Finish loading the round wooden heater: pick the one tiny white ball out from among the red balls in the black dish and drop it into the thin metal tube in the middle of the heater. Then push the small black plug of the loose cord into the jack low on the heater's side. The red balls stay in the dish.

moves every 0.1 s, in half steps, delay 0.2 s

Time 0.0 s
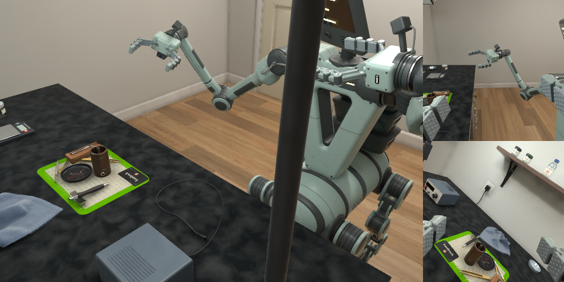C530 R450584531471507405410463524116e511651607 L559553442438507578575475562116e637624403

hold
R498500499
R493498497501502503500
R481496494501506509500
R466496492501508513500
R455494489503512519500
R443492487506516527500e482494486
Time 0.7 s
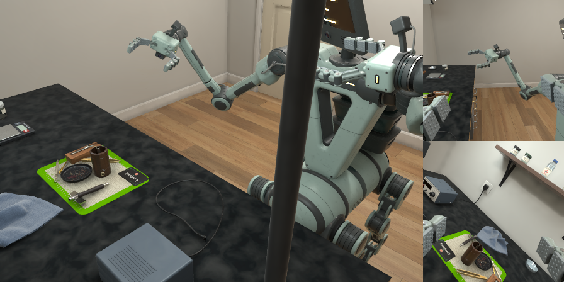C530 R449583531470507405411461525116e510650607 L559553442438507578575475562116e637624403

R433488483507520534500e480494481
R423488482510524539500e477492482
R416484482514528545500e475488483
R413480480519530552500e474484480
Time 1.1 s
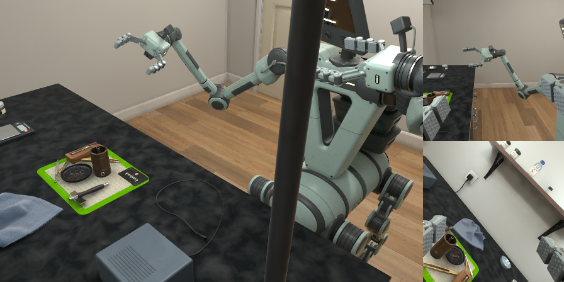C530 R435581527458503409425443533116e506649604 L559553442438507578575475562116e637624403

R413474480523532558500e472482479
R413468480530536563500e470480479
R417462480538538570500e470478479
R426454480543538577500e469474476
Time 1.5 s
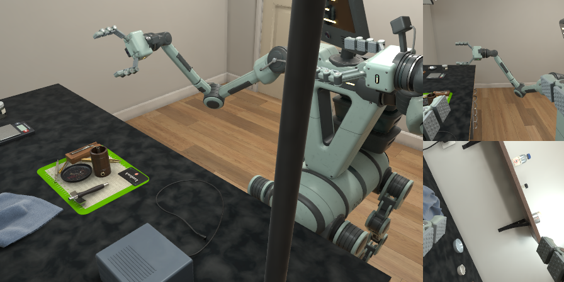C530 R416577523440496420460415535116e500645600 L559553442438507578575475562116e637624403

R437448475550540582500e471474477
R450442470558542590500e470470479
R468436463562542594500e472468479
R486436451567542598500e472466479
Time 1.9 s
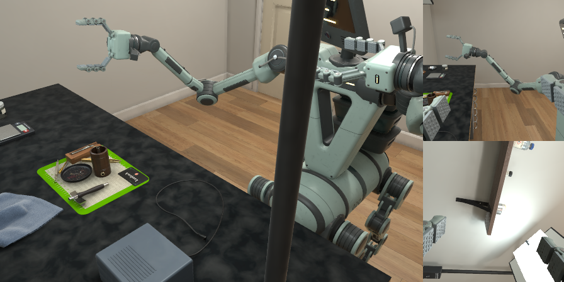C530 R400568518426480436521402506116e493639595 L559553442438507578575475562116e637624403

R506440440572540602500
R522452429577540605500
R534468421578538607500
R543484414579534610500
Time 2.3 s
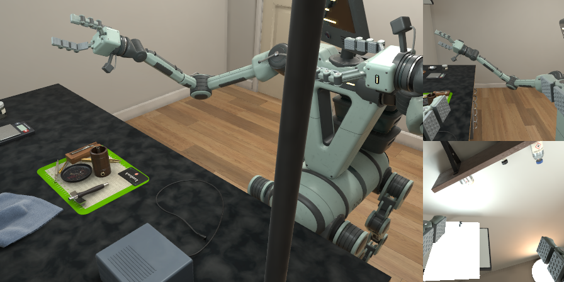C530 R396554507431456442572452450116e487631592 L559553442438507578575475562116e637624403

R550494417579532612500
R555502426575528614500
R552518433573524614500
R542540442572520611500
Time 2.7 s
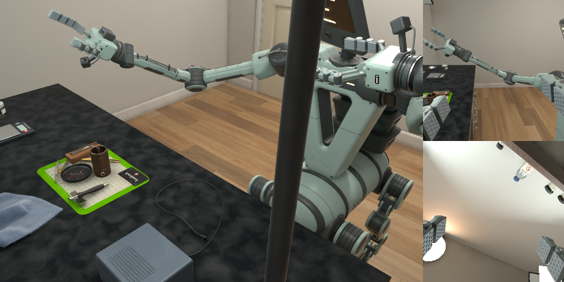C530 R404549490456447428553549431116e482622589 L559553442438507578575475562116e637624403

R532562451572516607500
R522580464572510602500
R509592480570504595500e493458501
R497600497567500587500e494458504
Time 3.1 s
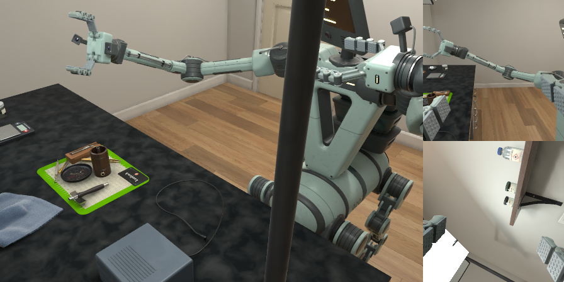C530 R414557476481467408478593471116e479612589 L559553442438507578575475562116e637624403

R487600514565496578500e496462505
R479594528562492568500e498466504
R475586539558492557500
R473576547551492548500
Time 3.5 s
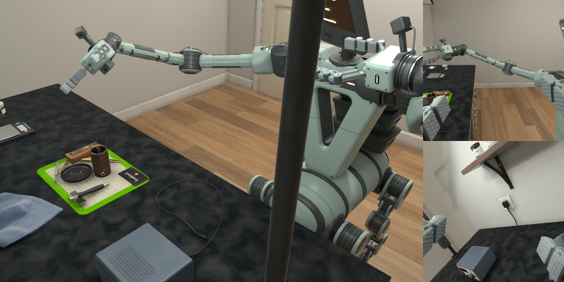C530 R414578475490509401422561513116e478604589 L559553442438507578575475562116e637624403

R473564549546490539500
R476552546539492530500
R481542540532494522500
R486530533523494516500e498482504
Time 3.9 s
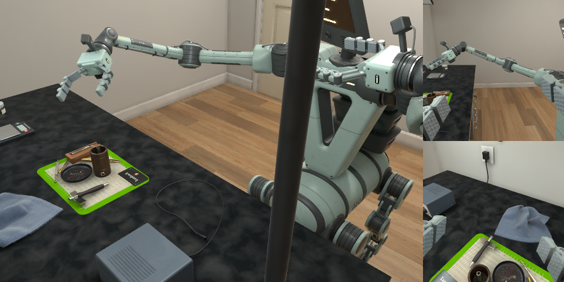C530 R408595485486542411405518523116e478599590 L559553442438507578575475562116e637624403

R491518522515496511500e500484504
R495508511508498506500e500496500
R498502504
hold
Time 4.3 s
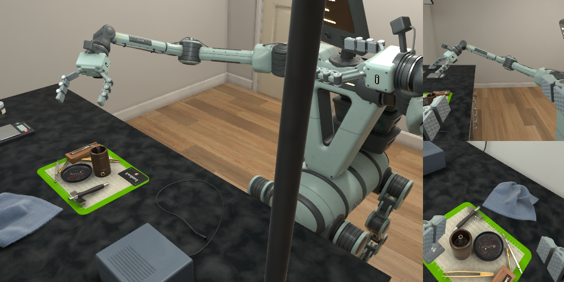C530 R404602492483556419402501521116e478597591 L559553442438507578575475562116e637624403

hold
hold
R496514494505496498460
R492528488510492498460
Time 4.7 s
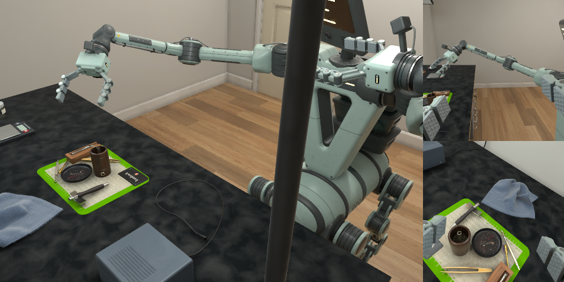C530 R404603493483557420402500520116e478597591 L559553442438507578575475562116e637624403

R492534483512492498460
R493534486513492499500
R492532488514492497460
R490532487514492497460
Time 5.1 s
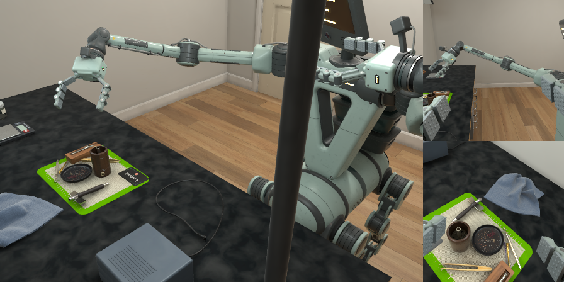C530 R403608491487562423401500516115e476597585 L559553442438507578575475562116e637624403

R491532485513492499460
R492528488511492500460
R494516493506496501471
R499506497
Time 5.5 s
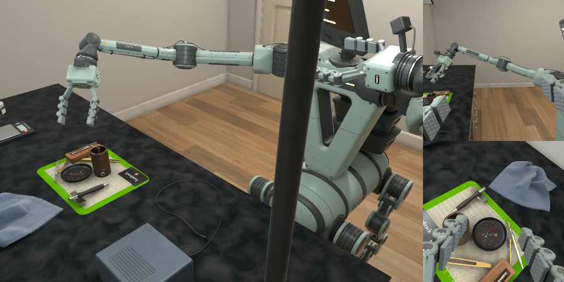C530 R401615488494570429400500509065e474596575 L559553442438507578575475562116e637624403

R500500500500500500500
hold
hold
R501522494491500501481
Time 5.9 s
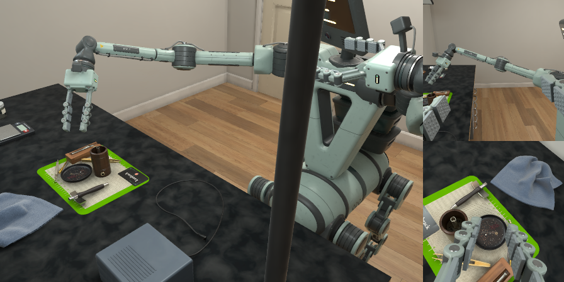C530 R400617487495572431400500507036e474595572 L559553442438507578575475562116e637624403

R502548490484500502500
R502568490478500501500
R503570488475500502500
R502570490478500501500
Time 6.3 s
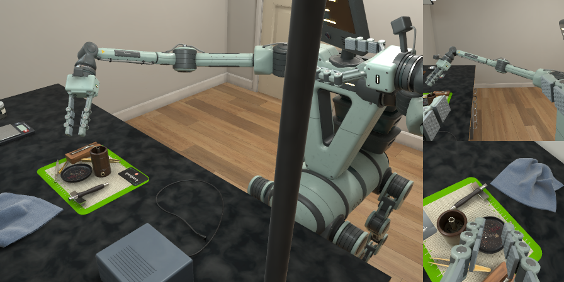C530 R401622486495568427400500507020e474599574 L559553442438507578575475562116e637624403

R501568492482500501500
R499558493487500501500
R499546493489500500500
R500526496494500499500
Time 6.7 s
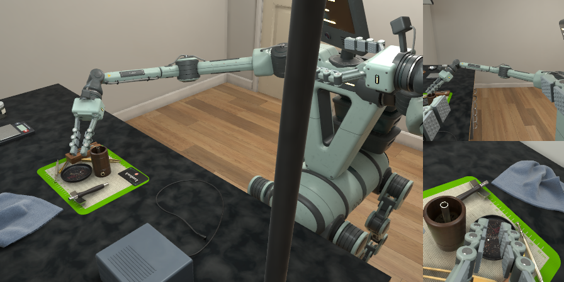C530 R401637483494555416400500507017e477610580 L559553442438507578575475562116e637624403

hold
hold
hold
R501512494500500500495
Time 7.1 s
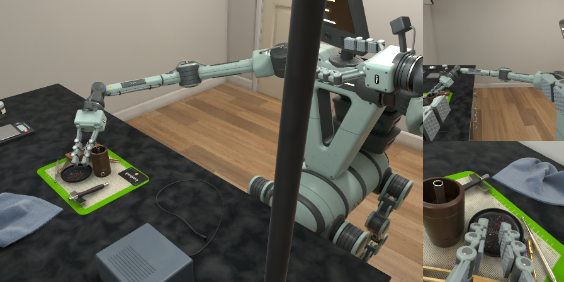C530 R401644483494550414400500507017e477615579 L559553442438507578575475562116e637624403

R501522487
R501520487
R499512493
R500510496
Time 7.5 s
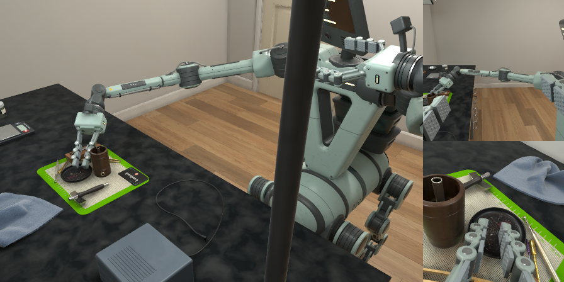C530 R401646481494550414400500507017e477616578 L559553442438507578575475562116e637624403

R500510496
hold
R501508498
hold
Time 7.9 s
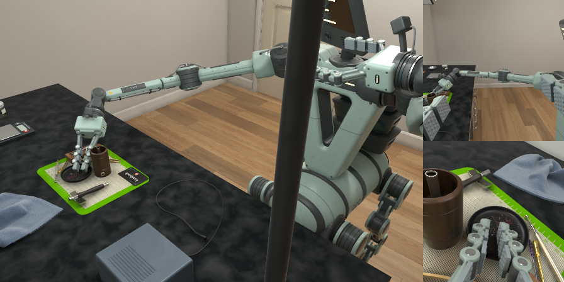C530 R401648480494550413400500507012e477616577 L559553442438507578575475562116e637624403

hold
hold
hold
hold
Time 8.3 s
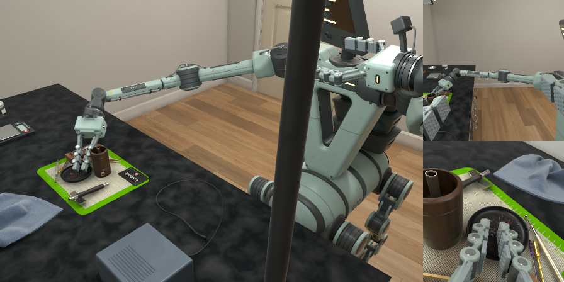C530 R401648480494549413400500507012e477616577 L560553442438507578575475562116e637624403

hold
hold
hold
hold
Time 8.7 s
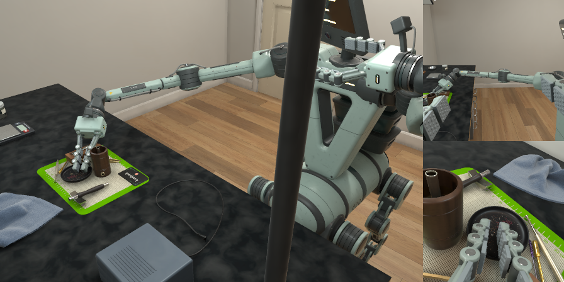C530 R401648480494549413400500507012e477617577 L560553442438507578575475562116e637624403

R501508498502500501495
hold
R501508498501500498496
hold
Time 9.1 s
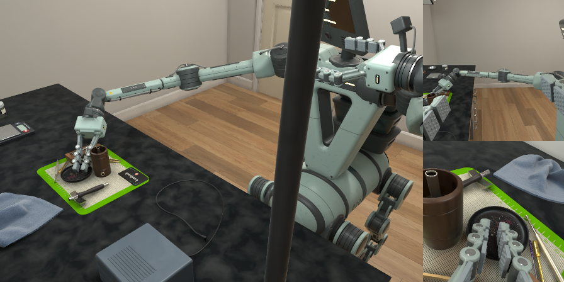C530 R401648480494550413400500507012e477617577 L560553442438507578575475562116e637624403

R500508500502500501500
R503506499
hold
hold
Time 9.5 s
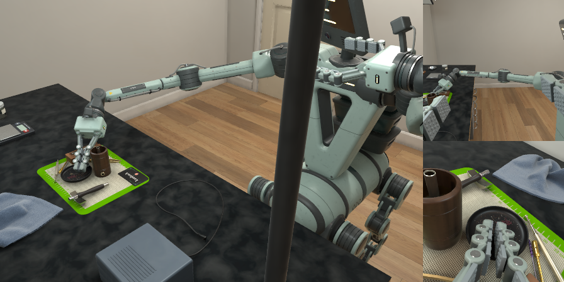C530 R401648480494549413400500507005e477617577 L559553442438507578575475562116e637624403

hold
hold
hold
R501506498501500498495
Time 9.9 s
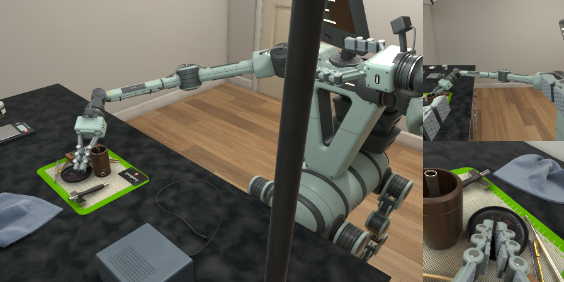C530 R401648480494550413400500507006e477617577 L559553442438507578575475562116e637624403

hold
hold
hold
hold
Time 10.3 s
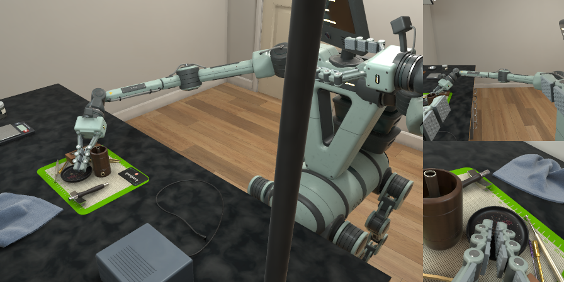C530 R401648480494550413400500507006e477617577 L560553442438507578575475562116e637624403

R502506501
hold
hold
hold
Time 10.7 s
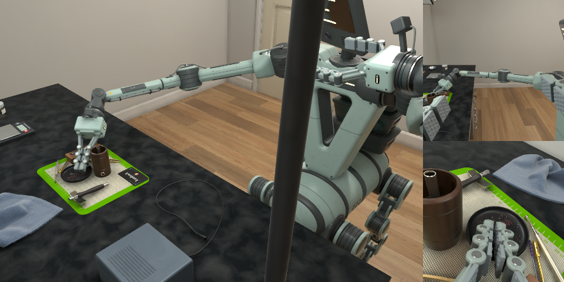C530 R401648480494549413400500507003e477617577 L559553442438507578575475562116e637624403

hold
R500502500
R500496500
R500482500504500500500
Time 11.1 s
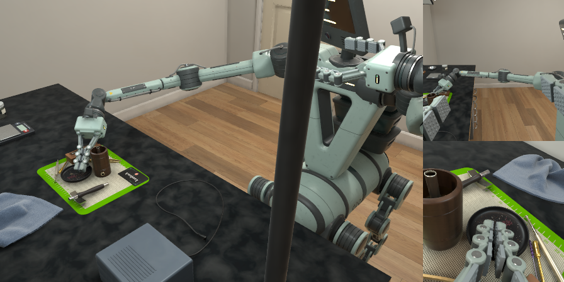C530 R401648480494549413400500507003e477617577 L559553442438507578575475562116e637624403

R500466500506500501500
R501450498506500501500
R501440498509500499500
R501432498512500498500
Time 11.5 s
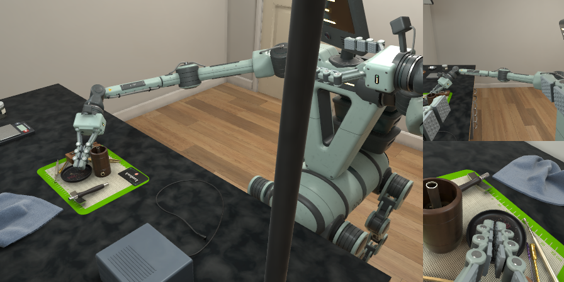C530 R401644480494552415400500507003e477614577 L559553442438507578575475562116e637624403

R503430499512500498500
R512436498511500500500
R524446499511500500500
R540468502509500499500
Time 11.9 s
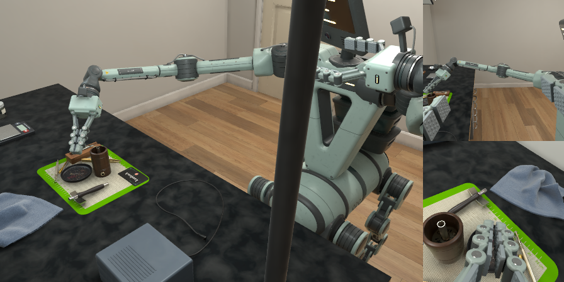C530 R401632479494557418400500507003e475606575 L559553442438507578575475562116e637624403

R553490503508498497500
R551502502507498499500
R543504501
R532508503503500499500
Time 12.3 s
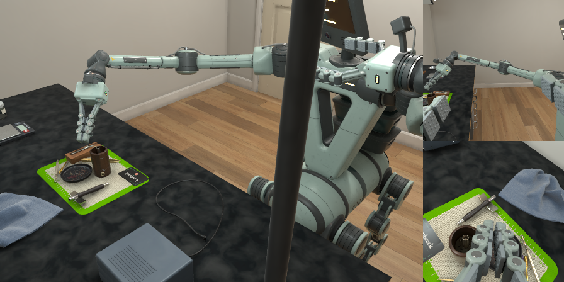C530 R409622480494564424400500508003e476602580 L559553442438507578575475562116e637624403

R519514502503500499500
R509514499503498499500
R503512499
hold
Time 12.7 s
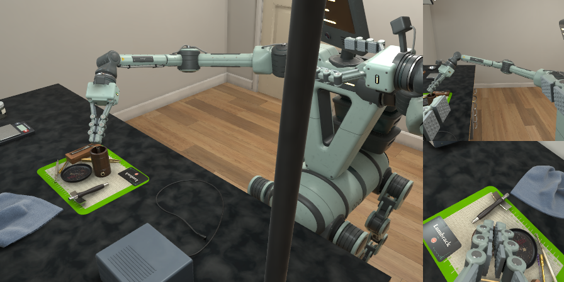C530 R416624480494567426400500508003e477602586 L559553442438507578575475562116e637624403

R500502500
hold
hold
R500500500500500500510
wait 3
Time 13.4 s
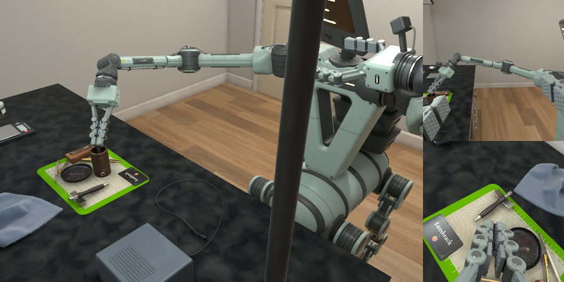C530 R417626480495567426400500507003e477603586 L559553442438507578575475562116e637624403

hold
hold
hold
hold
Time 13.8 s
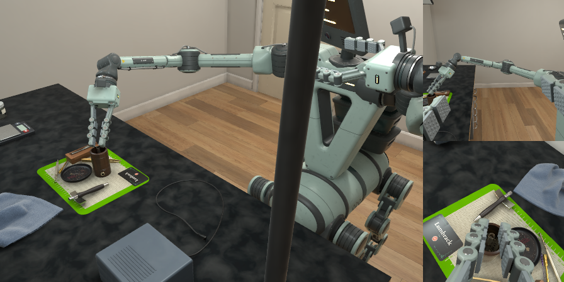C530 R417626480495567426400500507016e477603586 L559553442438507578575475562116e637624403

R500496500500512500540e505492515 L483516493493500495460
R500494500500524500540 L468534484485500489460
R500492500501528498540 L453548478480502485460
R501494498501526498540 L444560474475502483460
R501494498500526500540 L436564471472502479460
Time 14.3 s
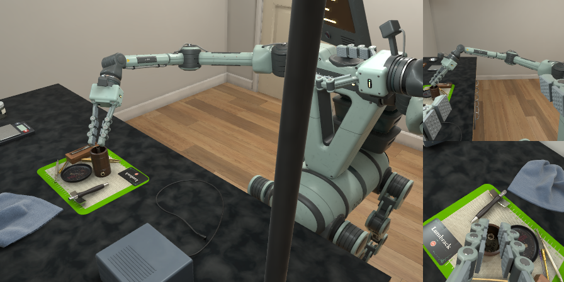C530 R417625480486567427402500518017e478602588 L555558440439516577574476563110e636622403

R502494501500526500539 L436566471472500479460
R500492500501528498500 L437566469472500479463
R500494500503528499500 L437566469470500479500
R501500498503526499500 L435566468470500479500
